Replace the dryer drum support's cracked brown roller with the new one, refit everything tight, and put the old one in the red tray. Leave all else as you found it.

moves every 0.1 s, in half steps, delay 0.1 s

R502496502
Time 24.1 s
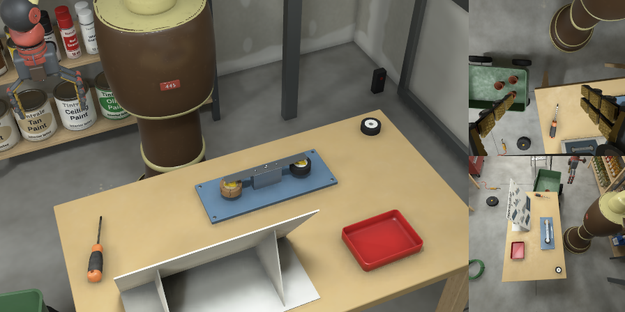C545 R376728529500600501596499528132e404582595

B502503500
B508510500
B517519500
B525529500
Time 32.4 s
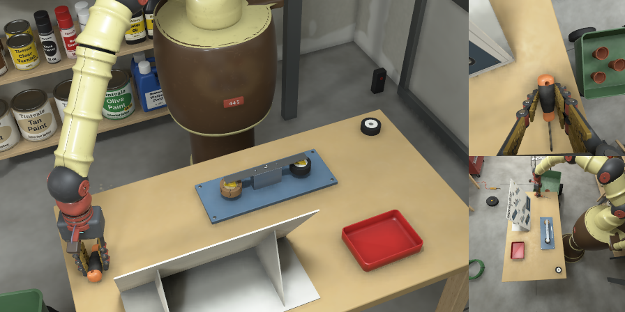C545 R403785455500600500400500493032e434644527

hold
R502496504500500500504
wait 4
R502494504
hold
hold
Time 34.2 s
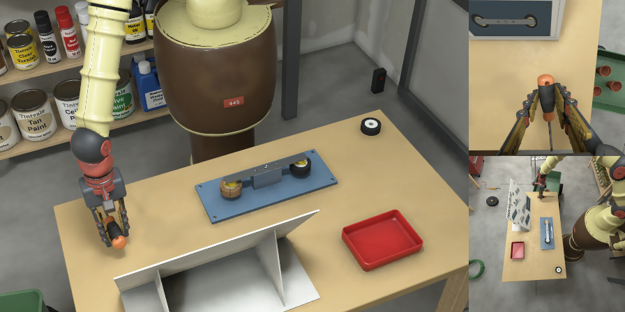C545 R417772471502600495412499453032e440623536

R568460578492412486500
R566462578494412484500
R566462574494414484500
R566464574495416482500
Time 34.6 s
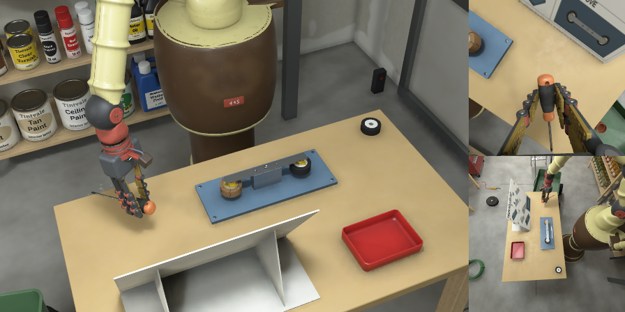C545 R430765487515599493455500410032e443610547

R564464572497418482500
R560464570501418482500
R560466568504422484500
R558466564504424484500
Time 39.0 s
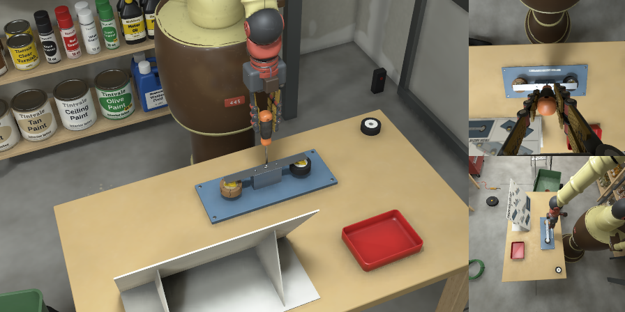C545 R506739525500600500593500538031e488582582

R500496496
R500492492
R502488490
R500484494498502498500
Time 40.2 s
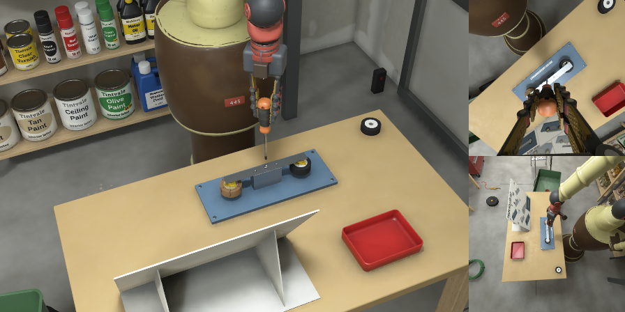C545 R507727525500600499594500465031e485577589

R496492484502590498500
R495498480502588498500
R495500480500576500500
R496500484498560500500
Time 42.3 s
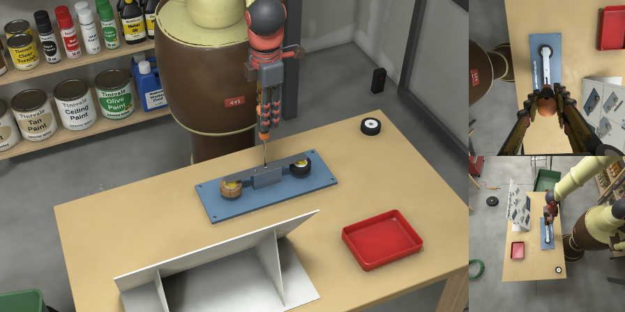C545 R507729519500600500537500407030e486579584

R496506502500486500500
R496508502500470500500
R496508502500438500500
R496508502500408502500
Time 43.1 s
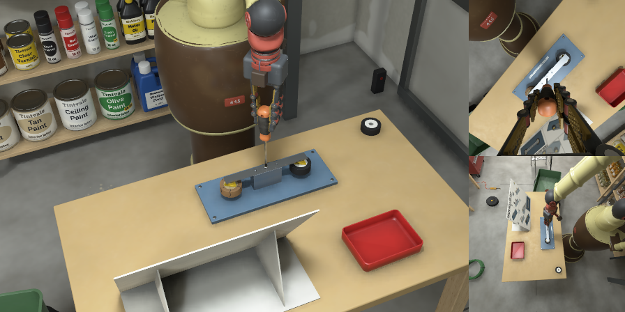C545 R507729519500600501595500469030e487580583

R498508502498388500500
R498508502498388500500
R498508504498388500500
R498508504498390500500
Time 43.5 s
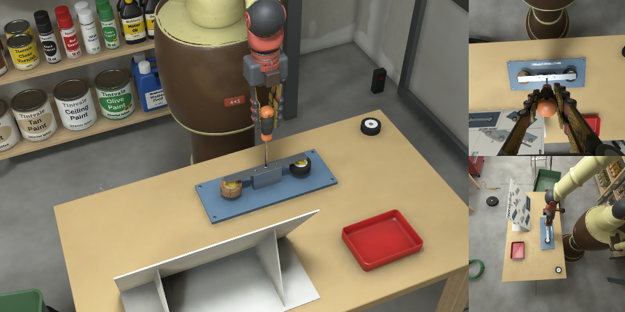C545 R507729519500600500590500544030e487580583

R498508504498388500500
R498508504500388500500
R498508504500388502500
R498508504498388502500
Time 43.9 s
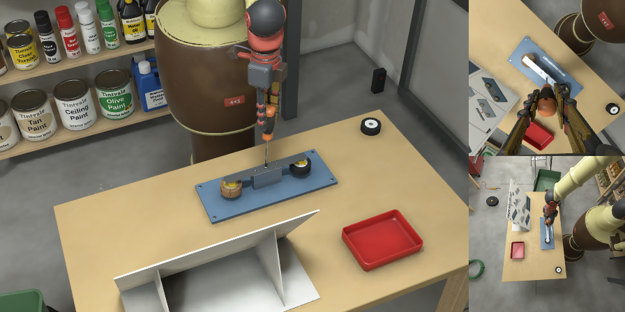C545 R507729519500600500533499594030e487580583

R496508504498388500500
R496508504498388500500
R496508504498390500500
R498508504498388502500
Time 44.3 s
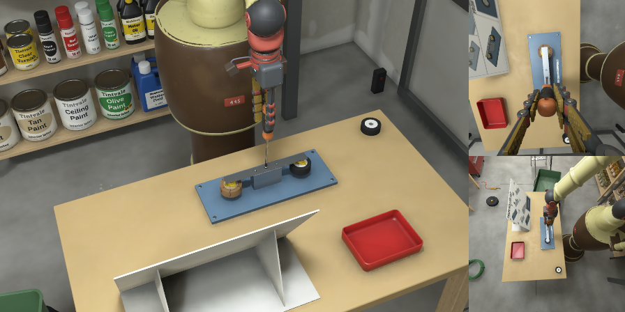C545 R507729519500600501458500591030e487580583

R498508504498388500500
R496508504498388500500
R496508504498388500500
R496508504498396500500
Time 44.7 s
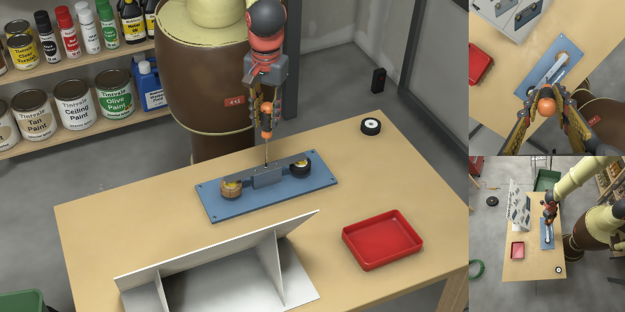C545 R507729519500600501407500536030e487580583

R498508504498432500500
R498508504498472500500
hold
hold
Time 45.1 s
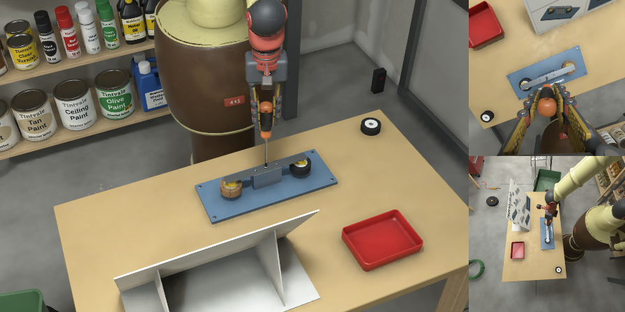C545 R507729519499600501400499497030e487580583

R496500506498512498500
R498492508498530498500
R500490508500566498500
R502490504502598498500
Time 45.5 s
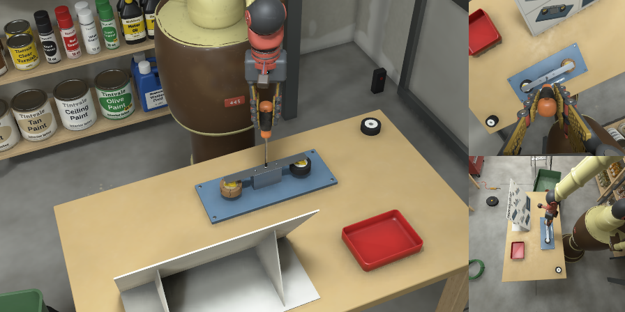C545 R507729520500600499401500511030e486579585

R500496502502616498500
R500498500500618498500
R500496498500618500500
R500496498500618500500
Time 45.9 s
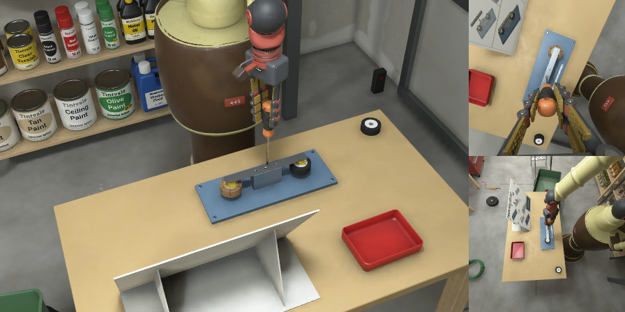C545 R508729520500600500438500579030e486579585

R498496496500618500500
R496498496500618498500
R496496498500618498500
R496496498500620498500
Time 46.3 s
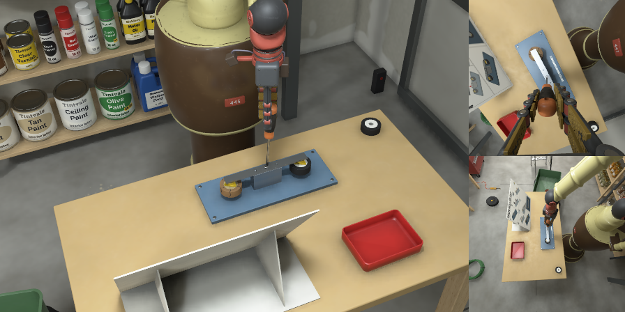C545 R508728519500600500516500599030e487579584

R494496498500620500500
R494498498500620498500
R494498500500618498500
R492496502500618498500
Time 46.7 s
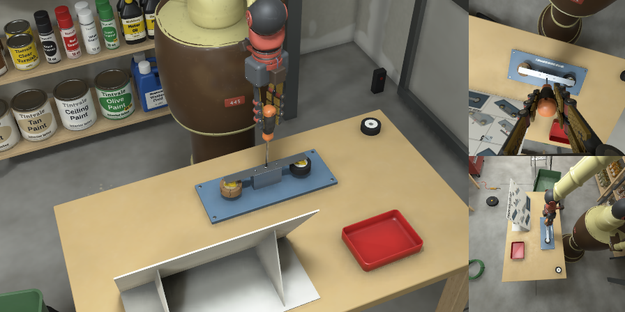C545 R507728518500600500584500554030e487579584

R492496502502618498500
R492496502500620498500
R494498502500620500500
R494498504500618500500
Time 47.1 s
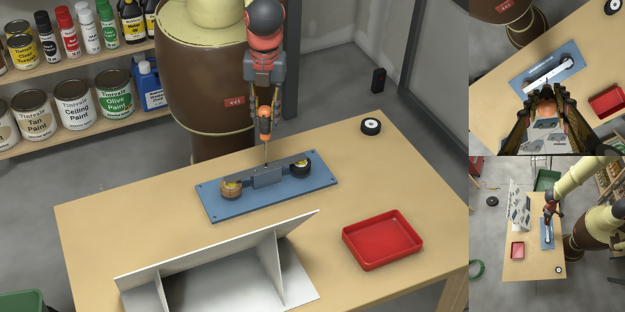C545 R506728518500600500596500474030e486579584

R496496506500618498500
R494496506500620498500
R496496506500620498500
R496498506500612498500
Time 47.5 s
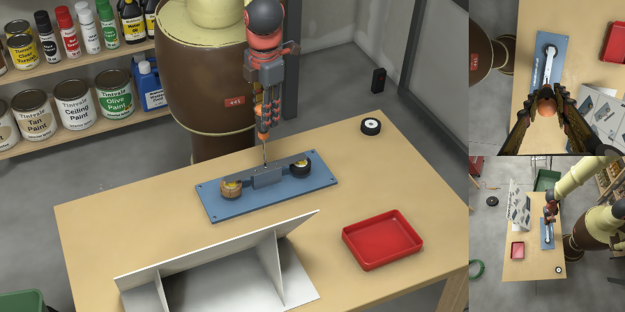C545 R506728519500600500545500411030e486579585

R498504504500572500500
R498508502
R498510502500492500500
R496508500500468500500
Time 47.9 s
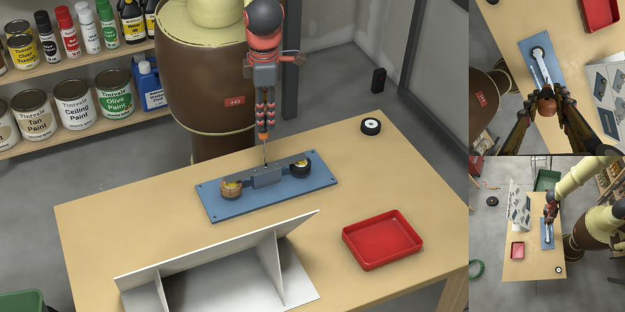C545 R506729519500600500505500400030e486579584

R496508500500432502500
R496508498500400502500
R498508500498384502500
R498508500498380502500
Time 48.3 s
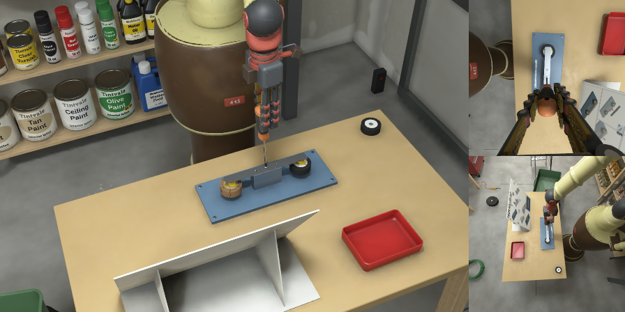C545 R506729519500600501553500415030e486579583

R500508500498378502500
R500508500498378502500
R500508500498378500500
R500508502498378500500
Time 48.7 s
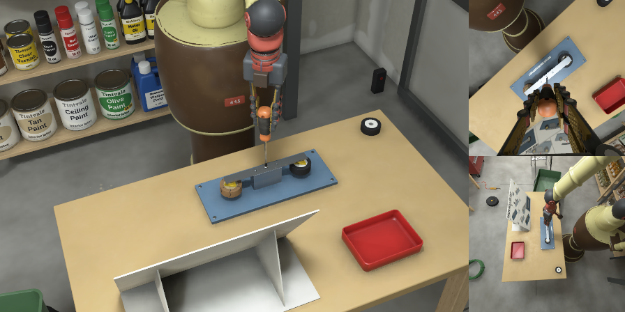C545 R507729518500600500598500482030e487579583

R500508502498378500500
R502508504498378500500
R502508504498378500500
R500508506498378500500
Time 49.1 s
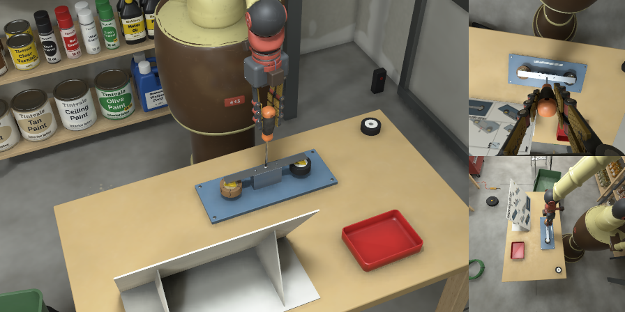C545 R507729518500600501579500561030e487579583

R500508506498378500500
R500508506498378500500
R498508506498378500500
R498508506498378500500
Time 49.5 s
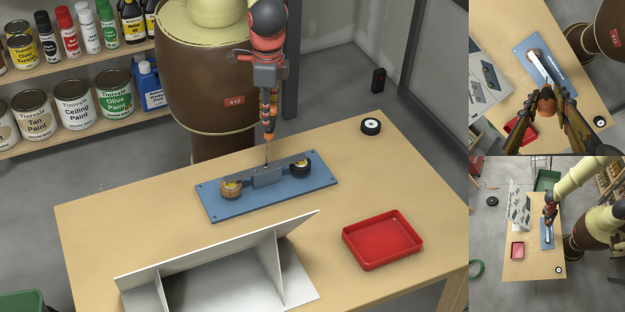C545 R508729519500600500508500600030e487579583

R496508508498380500500
R496508508498378500500
R496508506498378500500
R496508506498378500500
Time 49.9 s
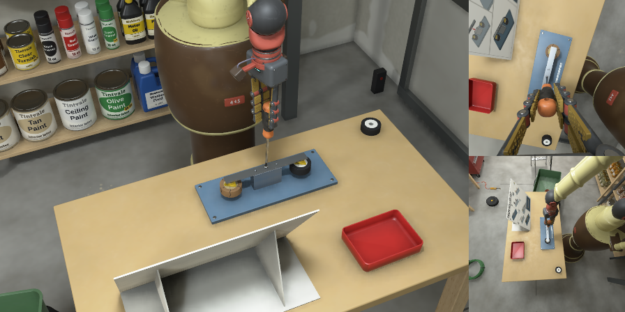C545 R507729520500600500431500573030e487579584

R494508504498378500500
R494506504498386500500
R496506504498426500500
R498506504498468500500
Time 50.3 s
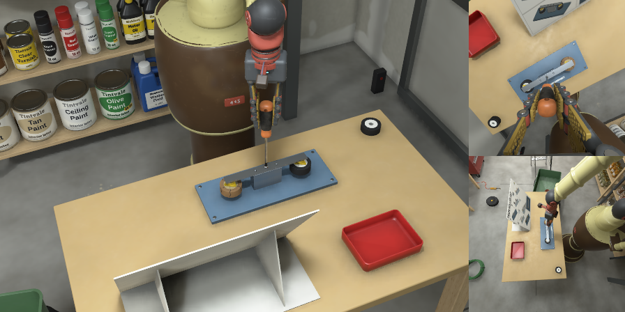C545 R507729520500600501400500502030e487579584

hold
hold
R498496502500512498500
R498488502500530498500
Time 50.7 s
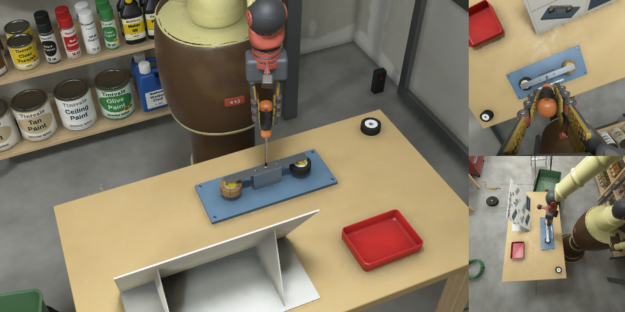C545 R507729520499600500400499497030e487579584

R500486502500566498500
R500488502498596498500
R500494502500614500500
R500496500500618500500
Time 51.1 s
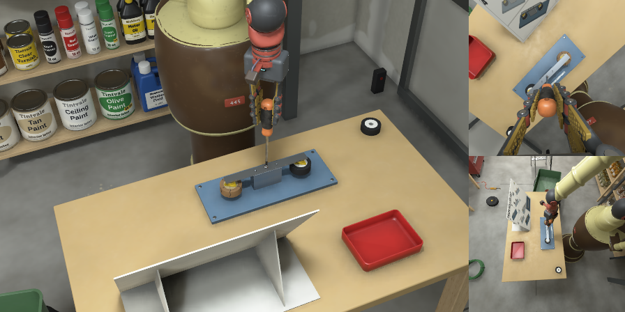C545 R507728520500600500411500546030e486578586

R500498496500620498500
R500498496500620498500
R498496498500618498500
R496496498500618500500
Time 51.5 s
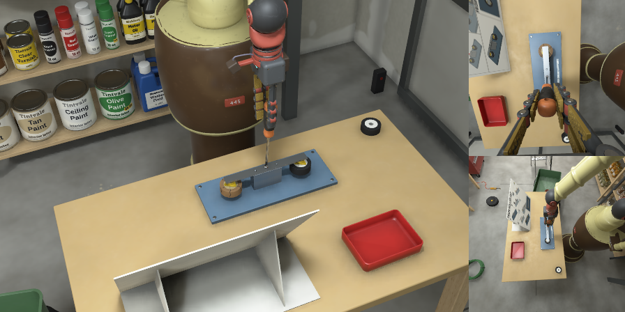C545 R508728519500600500475500597030e486578585

R496496498500618498500
R496496498502620498500
R494496498502620498500
R494498498500618500500
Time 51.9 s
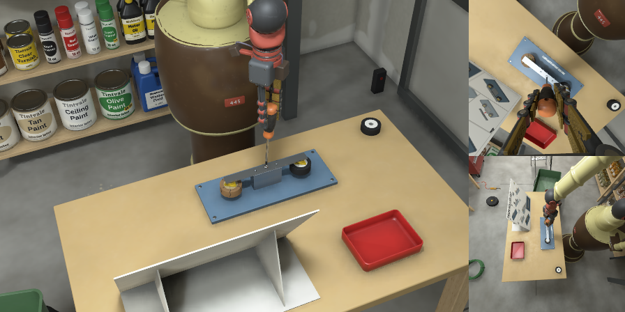C545 R508728519500600500555500583030e486579585

R494498500500618500500
R494496500500620498500
R492496502500620498500
R492496502500618498500
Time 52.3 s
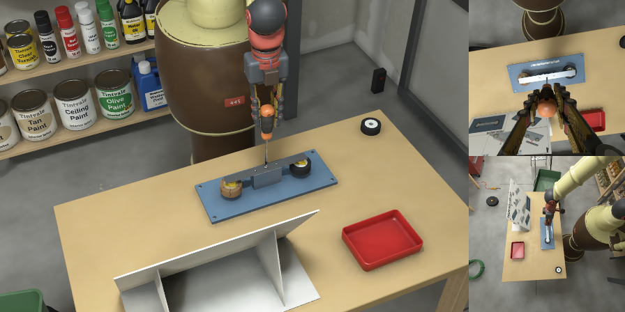C545 R507728518500600500599500515030e486579584

R492498504500618500500
R494496504500620500500
R496496504500620498500
R496496504500618498500
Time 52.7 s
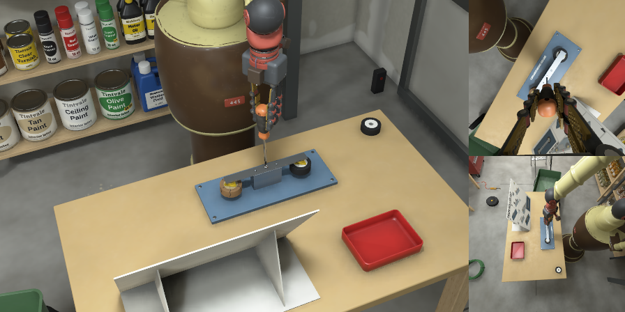C545 R506728519500600500578500437030e486578584

R496498506500618498500
R496498506500612500500
R496502504500574500500
R498508504500528500500
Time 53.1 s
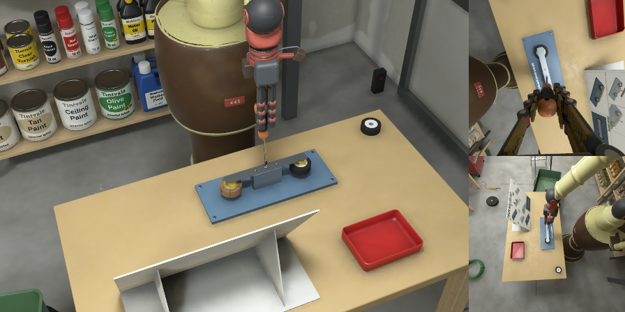C545 R506728519500600500510500400030e486578585

R498508502500492500500
R498504500500468500500
R498502500500434500500
R498502500500402500500
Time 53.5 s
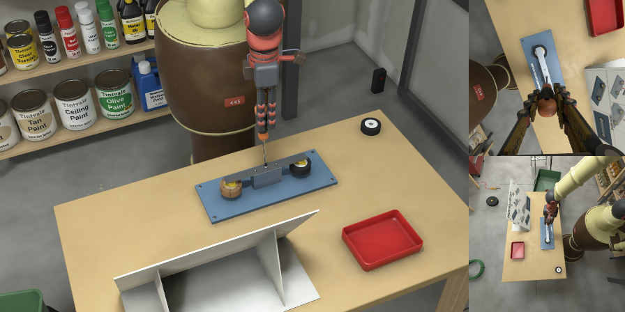C545 R506729519500600500519500402030e486579584

R498502500500384500500
R498502498500380500500
R500502500500380500500
R502502500500380502500
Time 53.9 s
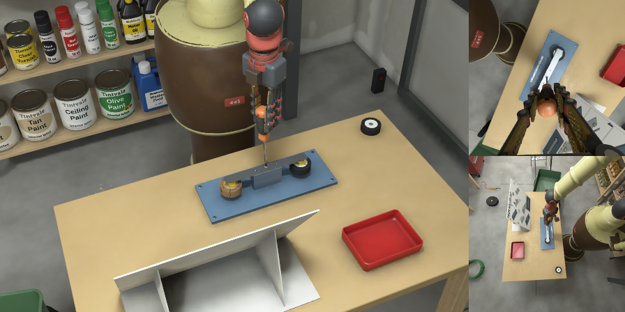C545 R506729518500600500583500444030e486579583

R502502502500378502500
R502502502500378500500
R500502502500380500500
R500502504500380500500
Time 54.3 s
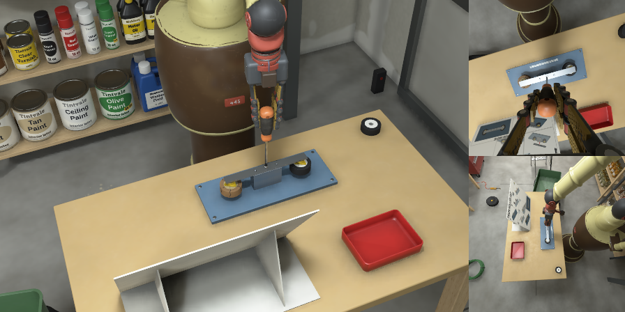C545 R507729518500600500597500524030e487579583

R500502504500380500500
R502502506500378502500
R500502506500378502500
R500502506500380500500
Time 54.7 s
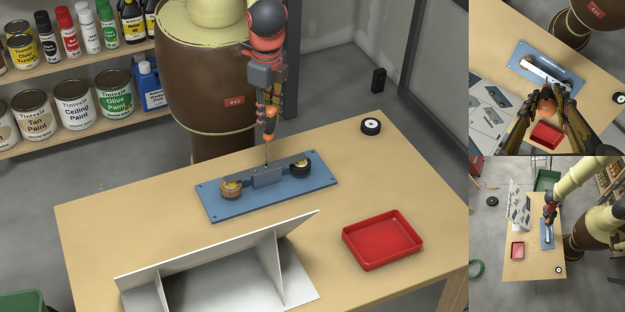C545 R508729519500600500547500588030e487579583

R498502506500380500500
R498502506498380500500
R496502508498378500500
R496502506498378500500
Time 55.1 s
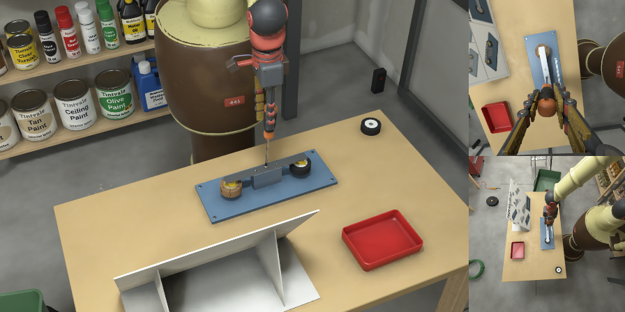C545 R508729519500600500467500594030e487579584

R496502506500380502500
R496502504500380502500
R494502504500380500500
R494502504498386500500
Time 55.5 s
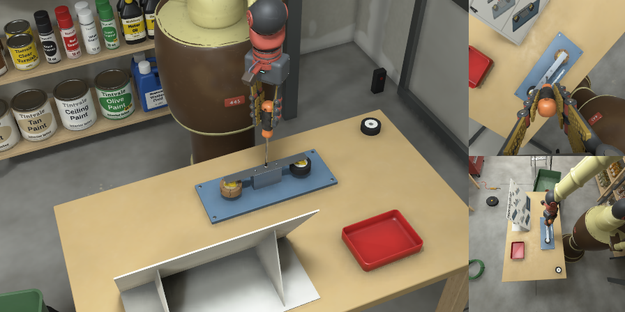C545 R507729520499600501408499539030e487579584

R494502504498424500500
hold
hold
R498502502
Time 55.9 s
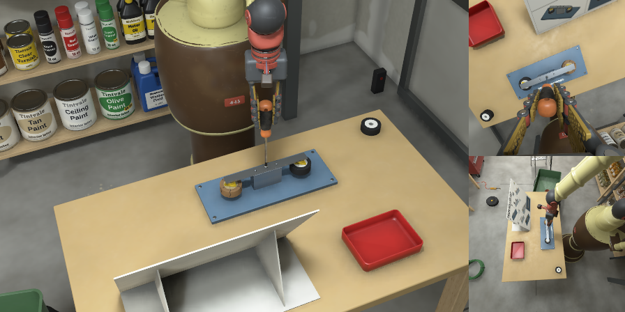C545 R507729520500600500400500496030e486579584

hold
R498498502500506498500
R498490502500518498500
R500486502500548498500
R500488502500584498500
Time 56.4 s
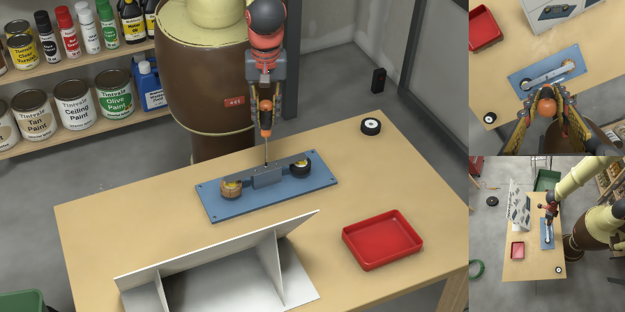C545 R507728520500600500400500505030e486579585

R500494502500608500500
R500496498500616500500
R502496496500618500500
R500496496500618498500
